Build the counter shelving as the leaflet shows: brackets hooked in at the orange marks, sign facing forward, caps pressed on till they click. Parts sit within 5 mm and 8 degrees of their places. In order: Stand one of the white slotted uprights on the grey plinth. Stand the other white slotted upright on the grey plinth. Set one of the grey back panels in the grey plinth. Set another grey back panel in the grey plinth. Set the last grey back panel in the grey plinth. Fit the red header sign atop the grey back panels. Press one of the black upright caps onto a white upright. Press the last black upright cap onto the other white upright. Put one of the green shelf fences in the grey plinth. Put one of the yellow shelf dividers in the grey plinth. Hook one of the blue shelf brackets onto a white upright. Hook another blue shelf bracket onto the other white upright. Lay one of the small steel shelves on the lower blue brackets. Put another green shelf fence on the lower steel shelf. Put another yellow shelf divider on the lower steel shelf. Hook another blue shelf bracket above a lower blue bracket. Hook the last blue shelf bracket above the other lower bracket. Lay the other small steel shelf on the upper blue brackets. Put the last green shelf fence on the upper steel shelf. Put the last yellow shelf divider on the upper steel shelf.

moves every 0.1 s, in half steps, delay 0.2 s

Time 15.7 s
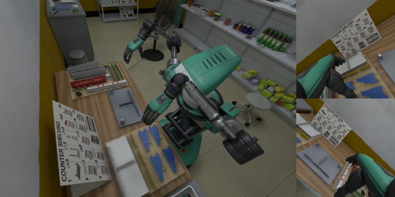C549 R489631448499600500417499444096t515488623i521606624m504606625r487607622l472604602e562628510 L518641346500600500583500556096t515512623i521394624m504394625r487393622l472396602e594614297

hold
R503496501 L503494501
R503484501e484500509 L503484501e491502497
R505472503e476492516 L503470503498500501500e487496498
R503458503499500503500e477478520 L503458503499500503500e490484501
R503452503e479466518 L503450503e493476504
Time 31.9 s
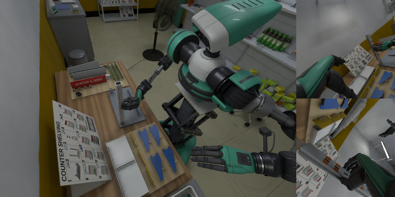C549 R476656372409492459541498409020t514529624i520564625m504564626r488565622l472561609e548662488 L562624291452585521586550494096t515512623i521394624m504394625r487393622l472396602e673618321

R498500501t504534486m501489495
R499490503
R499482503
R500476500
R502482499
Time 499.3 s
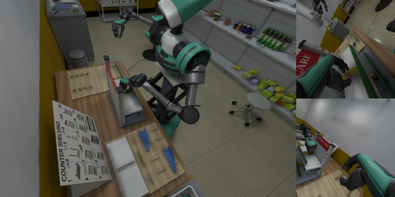C549 R453624512488585449452450428024t515527624i524566625m506566625r490541566l479539560e541630579 L476671413471596496548511413023t515472624i524434626m506433625r490460561l478460556e570655358

hold
hold
L500478500r500500501l501500501
L500456500
L500448500
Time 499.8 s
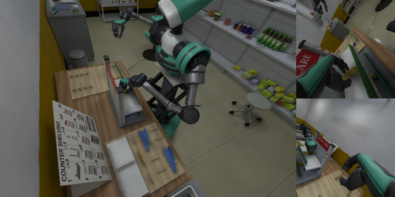C549 R453624512488585449452450428024t515527624i524566625m506566625r490541566l479539560e541630579 L476671413471596496548511413024t515473624i524434626m506434625r490460565l478461559e570655358

L500456500
L500474500
L500490500
L500498500
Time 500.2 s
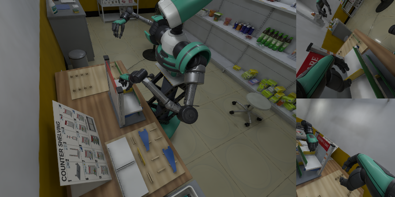C549 R453624512488585449452450428024t515527624i524566625m506566625r490541566l479539560e541630579 L476662413471596496548511413024t515473624i524434626m506434625r490460566l479461559e566653356

hold
hold
Lt500504501i499494501m500504498
Lt500516502i498481502m499516486
Lt500529501i496471501m499520470
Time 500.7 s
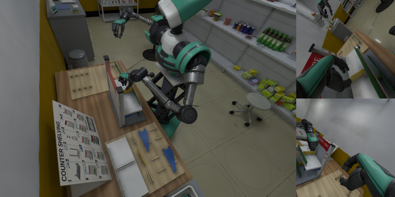C549 R453624512488585449452450428024t515527624i524566625m506566625r490541566l479539560e541630579 L476660412471596496548511413024t515473624i524434626m506434625r490460566l479461559e565652356

Lt501531499i493469497m500517459
Lt500524497i494479496m501508469
Li496490497m501500483
Lm500500493
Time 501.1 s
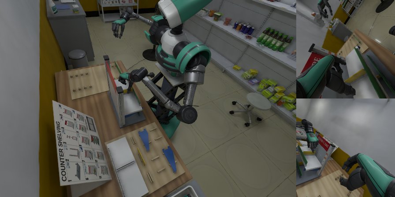C549 R453624512488585449452450428024t515527624i524566625m506566625r490541566l479539560e541630579 L476660412471596496548511413061t515504625i518400626m506457587r490460566l479461559e565652356

Lm500500496
hold
Lm500500499 B500505500
B500514500
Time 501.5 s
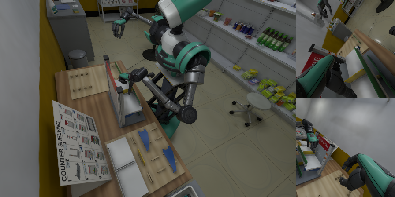C549 R453624512488585449452450428024t515527624i524566625m506566625r490541566l479539560e541630579 L476661413471596496548511413071t515512623i516394624m506457575r490460566l479461559e565652356

B500524500
B500534500
B499543500
B499551500
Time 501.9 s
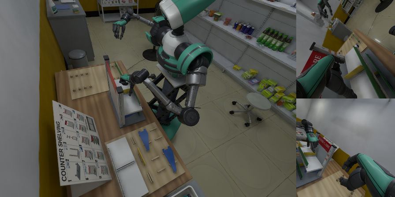C549 R456624507488585449452450428024t515527624i524566625m506566625r490541566l479539560e543630574 L479660407471596495548510413071t515512623i516394624m506457575r490460566l479461559e567652352

B499556501
B500560501
B499562500
B499563500
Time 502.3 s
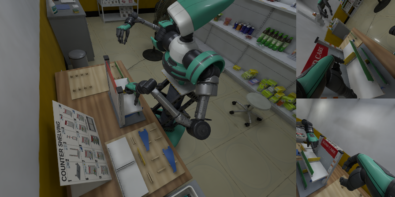C549 R466624487488585449452450428024t515527624i524566625m506566625r490541566l479539560e552630557 L489660388471596496548510413071t515512623i516394624m506457575r490460566l479461559e576652334

B499561500
B500557501
B500552500
B499546500
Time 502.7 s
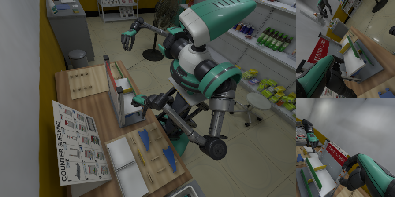C549 R478624465488585449452450428024t515527624i524566625m506566625r490541566l479539560e563630534 L501660365471596496548511413071t515512623i516394624m506457575r490460566l479461559e588652312

B499538500
B500528501
B500517500
B500507500
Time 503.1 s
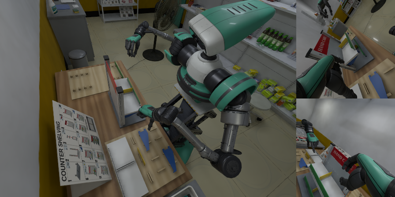C549 R486624448488585449452450428024t515527624i524566625m506566625r490541566l479539560e572630517 L509661349471596496548511413071t515512623i516394624m506457575r490460566l479461559e597652295

hold
hold
hold
hold
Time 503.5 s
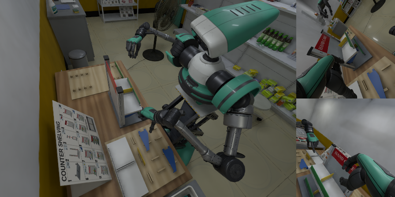C549 R486624447488585449452450428024t515527624i524566625m506566625r490541566l479539560e574630513 L510661347471596496548511413071t515512623i516394624m506457575r490460566l479461559e599652291

hold
hold
hold
L500506500497512499500t500493501i499503501
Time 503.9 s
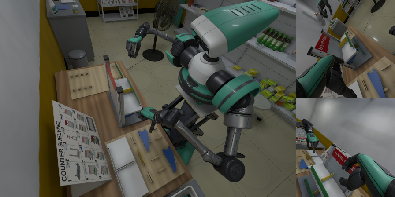C549 R487624446488585449452450428024t515527624i524566625m506566625r490541566l479539560e574630513 L510661347471596496548511413071t515512623i516394624m506457575r490460566l479461559e599652291

L501512497492526496500t500487501i499508501
L503520495489540493500t501486500i500512502
L503526495487550492500t500488495i500512500
L503530495485558492500t500489489i500512492
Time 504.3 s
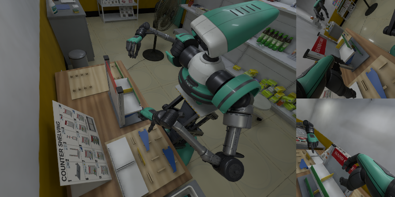C549 R487624446488585449452450428024t515527624i524566625m506566625r490541566l479539560e574630513 L510662347472596496538507408058t515502624i515401625m506457575r490460566l479461559e598652291

L503530497485562492500t500495493i500511488
L503530497485562492500t500498494i500504492
L503532495487562492500t500497494i500503493
L503532495489562491500t500494497i500504501m500500499r500500499
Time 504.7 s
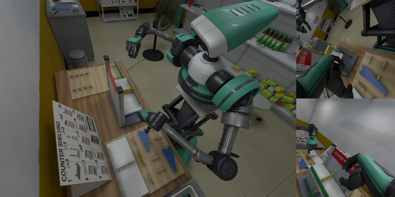C549 R487624446488585449452450428024t515527624i524566625m506566625r490541566l479539560e574630513 L511668346476597497498496400038t515490616i515418616m506457575r490460566l479461559e590650291

L503532495489564491500t500498496i500501497m500499500r500499500
L503532497489564491500t500497499i500503499m500500499r500500499e449480513
L501534496490562489500t500493498i501507497m500500497r500500498l500500498e448462503
L501536496492562488500t500501499i500499498m500500501r500500501l500501500e446448497
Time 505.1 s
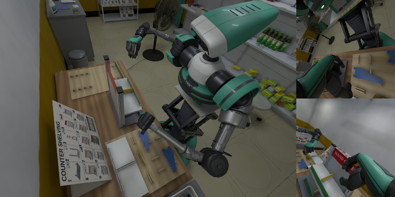C549 R487624446488585449452450428024t515527624i524566625m506566625r490541566l479539560e574630513 L512675345480598498454489412033t515486611i515420613m506456574r490460566l479461559e580648294

L502538493493562485500t500499500i500500499m500500501r500500501l500501500e445444499
L502540493494562483500t500505500i500496499l500500501e442446509
L503542495496558482500e441450518
L503552495499552484500e447460524
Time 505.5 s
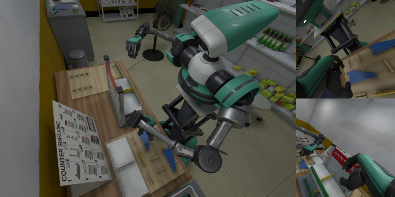C549 R487624446488585449452450428024t515527624i524566625m506566625r490541566l479539560e574630513 L512683344489599500420491441030t515484610i515422611m506456574r490460566l479462559e569639294

L501562496499542485500e455474530
L501560496499524492500e473494526
L499550498
L502530499498502501500
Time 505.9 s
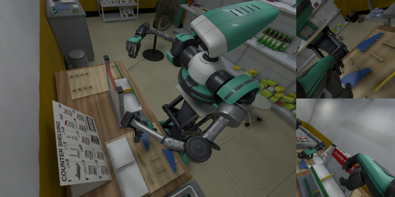C549 R486624446488585449452450428024t515527624i524566625m506566625r490541566l479539560e574630513 L513695343500600501404500471034t515487610i516420610m506456574r490460566l479461559e559631299

hold
hold
hold
L501514502
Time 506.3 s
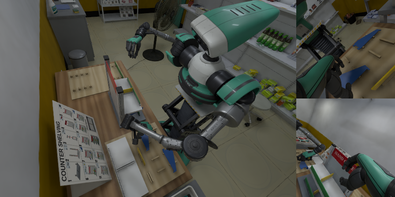C549 R487624446488585449452450428024t515527624i524566625m506566625r490541566l479539560e574629513 L513700343500600500404500473034t515487610i516420610m506456574r490460566l479461559e557632301

L501528504
L501538504
L500536500501498502500
L500532500
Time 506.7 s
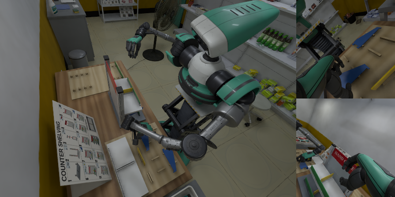C549 R487624446488585449452450428024t515527624i524566625m506566625r490541566l479539560e574629513 L513703344500600500404500473034t515487610i516420610m506456574r490460566l479461559e557633302

L500526500
hold
L500506500
L500500500
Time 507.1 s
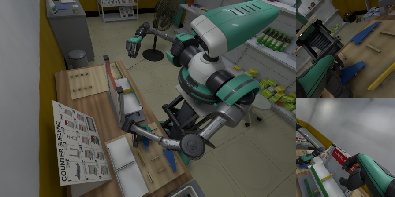C549 R487624446488585449452450428024t515527624i524566625m506566625r490541566l479539560e574629513 L513710344500600500404500472034t515487610i516420610m506456574r490460566l479461559e557636304

hold
Lt500497497i500502497
Lt501495497i501504497
Lt501495497i501504498
Lt501496499i501504500
Lt501495500i501505500
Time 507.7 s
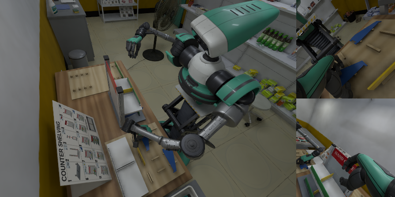C549 R487624446488585449452450428024t515527624i524566625m506566625r490541566l479539560e574629513 L513710344499600500404499472030t516484607i516422608m506456574r490460566l479461559e557636304

Lt500497500i500505500
Lt500500499i500501499
Lt500498499i500503498m500500498r500500498l500500499
Lt500495499i501505498m500500497r500500497l501500497
Lt500496500i501504499m500500497
Li500503500m500500497r500500497l501499497
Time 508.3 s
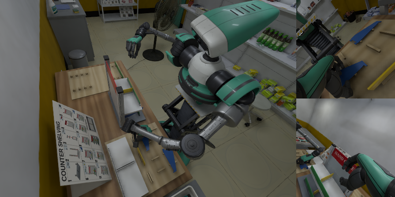C549 R487624446488585449452450428024t515527624i524566625m506566625r490541566l479539560e574629513 L513710344499600500404499472025t517481606i517427607m506456574r490460566l479461559e557636304

Lm500500497r500500497
Lm500500497r500500497l500500498
R501498496501500497500t500502500i500499500m500498500 L500498500t500497499m500500497r500499498l500499498
R501486478503500489500t500503500i499500500m500499500 L500478500
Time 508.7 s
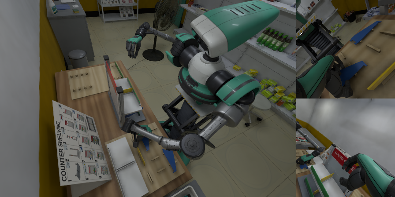C549 R487624446488585449452450428024t515527624i524566625m506566625r490541566l479539560e574629513 L513710344499600500404499472024t517480607i517427607m506456569r490460562l479460555e557636304

R503472457505500477500t500510498i499496500m500496499r500500498l500501498 L498450501500504500500t500496499i501505499
R503456427511498463500t499500500i500501500m500500501r500499500l500501500 L492418501497514509500
R504448404515498451500t500506498i500497499m500497499r500500499l500500499 L486400503493526517500e492440475
R504452387520502445500t500496501i501500500m500501500r500500501l500499501 L484392503489540525500e486416477
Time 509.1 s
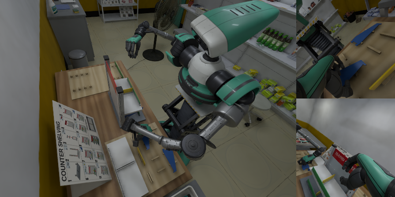C549 R487621442495587451448455427018t515531624i523565625m506564625r490541566l479539559e570625516 L513705344499600500404499473023t517480606i516427608m506456567r490459560l479459554e557634303

R504466380521506442500m500501500 L488394502485550526500e484402482
R508482377523508442500i500501501m500502501l500500501 L498396501482552527500e491392484
R511494374525510443500 L508402499480554523500e498392488
R512498372531514447500 L522408495478554522500e508388491
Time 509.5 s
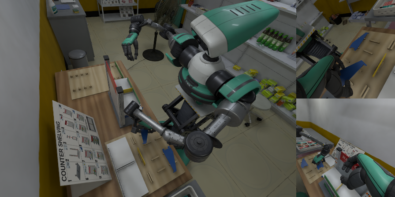C549 R489612421527588461437486424017t515531624i524564625m506564625r490540566l479539559e541609517 L509684344482598496402482499023t517480607i517427608m506456567r490459560l479459554e555619298

R511502370534518451500 L533414491475554519500e515390495
R513504369537520454500e375456373 L542424486473550513500e521394499
R513504367538522456500e396454360 L546434485473544509500e525402506
R513502369540524461500e416452351 L539450485479534507500e527426504
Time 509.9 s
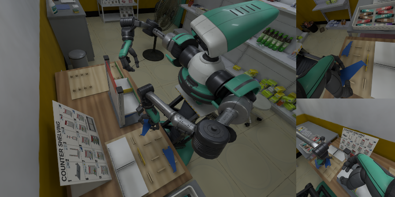C549 R492611396557578475433527431020t515530624i523564625m506564625r490540566l479539560e509599500 L512665343463593491413469539023t516480607i517427608m506456567r490459560l479459554e557596296

R515508368541524465500e438460346 L530466488485524505500
R516518370542526469500e457466339 L516484492492512501500
R514530373544526473500e476472339
R513548382541524478500e490484349
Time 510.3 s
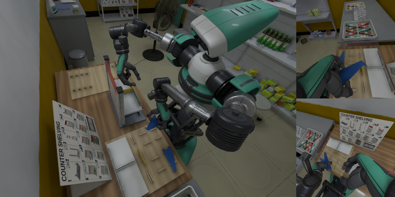C549 R495612370575564484437563454020t515530624i523564625m506564625r490540566l479539560e491590470 L520655340455588488429472564023t516480607i517427608m506456567r490459560l479459554e562581296

R513562394537522484500e502500362
R510584429524516490500e503518408 L501498502
R507596464513510496500
R503582491
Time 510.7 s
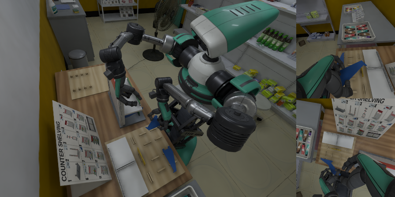C549 R498620346583554488445582486020t515530624i523564625m506564625r490540566l479539560e488587439 L520654340455588488430473566023t516480607i517427608m506456567r490459560l479459554e562581296

R500560500500502500500
R499530503
hold
hold
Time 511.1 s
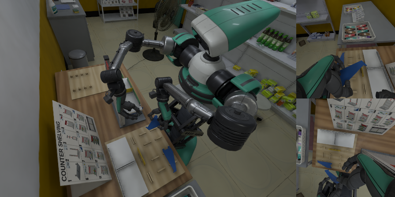C549 R499636341584553488446584493020t515530624i523564625m506564625r490540566l479539560e487593433 L521654340455588488430473566023t516480607i517427608m506456567r490459560l479459554e562580296

hold
hold
R500500500
hold
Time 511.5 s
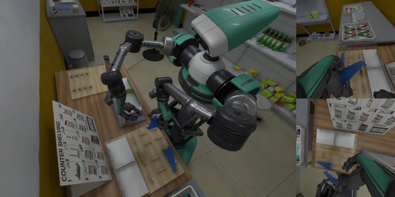C549 R499638341584553488446584493020t515530624i523564625m506564625r490540566l479539560e487594433 L521654340455588488430473566023t516480607i517427608m506456567r490459560l479459554e562580296

R501500497
hold
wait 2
R518508498 L499498503503500497500
R536518494 L499498504504502494500
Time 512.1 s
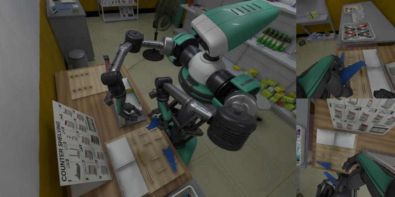C549 R499638341584553488446584493020t515530624i523564625m506564625r490540566l479539560e487594433 L521654340455588488430473566023t516480607i517427608m506456567r490459560l479459554e562580296

R550526492 L500498506506502494500
R554526490500502500500 L501500504506502494500
R554526492e499502498 L501500502
R549526494e500500494
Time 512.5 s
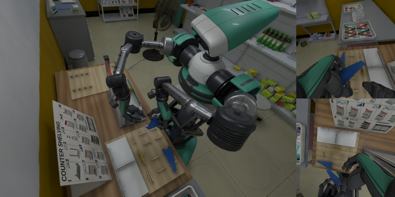C549 R504641339584553488446584493020t515530624i523564625m506564625r490540566l479539560e487595433 L520654341458590490429474566023t516480607i517427608m506456567r490459560l479459554e562581296

R539522496
R530514494
R518510498
hold
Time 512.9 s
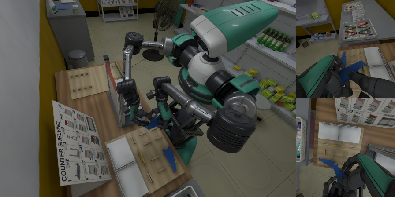C549 R514646338584553487446584493020t515530624i523564625m506564625r490540566l479539560e487596432 L520654341459591492429474566023t516480607i517427608m506456567r490459560l479459554e562581295

hold
hold
Rt500504500i500495500m500495500
hold
Rt500504500i500495500m500495500
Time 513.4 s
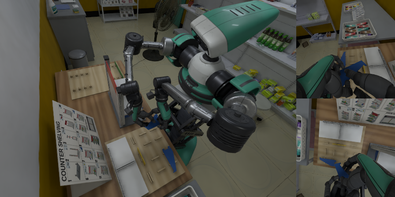C549 R517648338584553487446584493020t515530624i523564625m506564625r490540566l479539560e487596432 L520654341459591492429474566023t516480607i517427608m506456567r490459560l479459554e562581295

Rt500504500i500495500m500495500
Ri500495500m500495500
Rt500503500i500494500m500495500
R500500500t500504500i500494500m500495500
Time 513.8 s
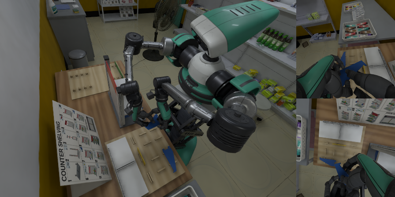C549 R517647338584553487446584493009t515534624i524558626m506558625r490540566l479539560e487596432 L521654341459591492429474566023t516480607i517427608m506456567r490459560l479459554e562581295

Rm500500499
Rt500504500m500501499
Rt500505498i499496498m499495498l500500499
Rt501512495i498492496m499492497r500500497l501500497
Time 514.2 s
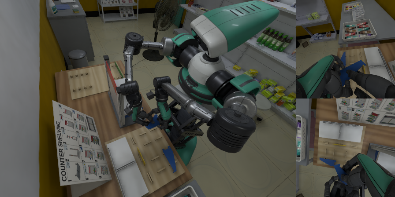C549 R516648338584553487446584493001t515538624i524552626m507554626r490540566l479539560e487596432 L521654341459591492429474566023t516480607i517427608m506456567r490459560l479459554e562581295

Rt502517493i497490496m499489496
Rm500491496r500500497l501501497
Rr500500497l501500497
Rl500500498
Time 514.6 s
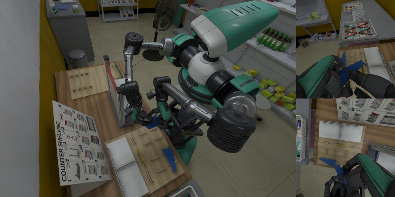C549 R516648338584553487446584493000t515539624i524551625m506553625r490540564l479539557e487596432 L520654341459591492429474566023t516480606i517427608m506456567r490459560l479459554e562581295

Rr500500497l500500498
hold
Rr500500497l500501498 Lt500498499i500502499
Lt500499500i500501500
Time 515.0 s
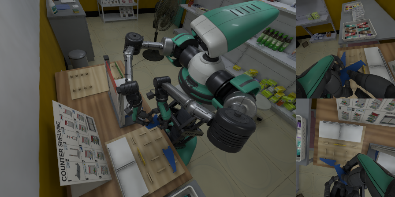C549 R516648338584553487446584493000t515539624i523551626m507553625r491540560l479540554e487596432 L521654341459591492429474566023t516480606i517427608m506456567r490459560l479459554e562581295

Lt500501500i500499500
Rr499501498l500501498 Lt500502500i500498500
Lt499503500i500498500
Lt499503501i500497500
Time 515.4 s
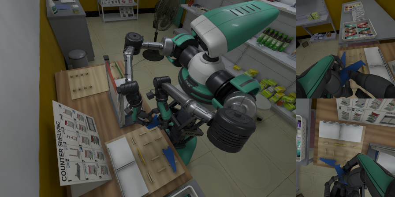C549 R516648338584553487446584493000t515539624i523551626m507553625r491540558l479540552e487596432 L520654341459591492429474566024t516480606i517426608m506456567r490459560l479459554e562581295

Rr500502499 Lt499508507i499492506m500500503r500500502l500500502
Lt500511513i499487515m500500505r500501504l500502503
Lt500511514i499489514m500500506r500501505
Lr500501503l500502503
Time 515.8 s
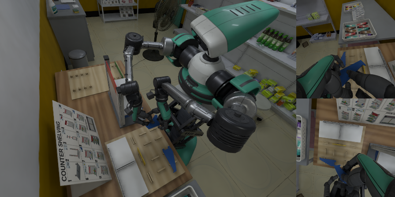C549 R516648338584553487446584493000t515539624i523551626m507553625r490542556l478541551e487596432 L520654341459591492429474566034t515487611i516419612m506456568r491459561l479459555e562581295

Lm500500503r500500502l500500502
hold
Lr499500501l500500501
Ll500500501
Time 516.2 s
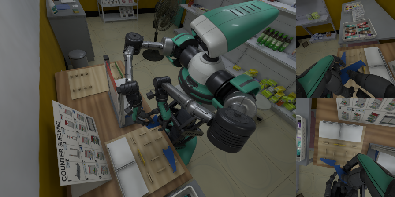C549 R516648338584553487446584493000t515539624i523551626m507553625r490543556l478541551e487596432 L520654341459591492429474566047t515495623i515411624m506457574r491460565l478461558e562581295

Ri499492496m498491495
hold
hold
Rt503517493i497493497
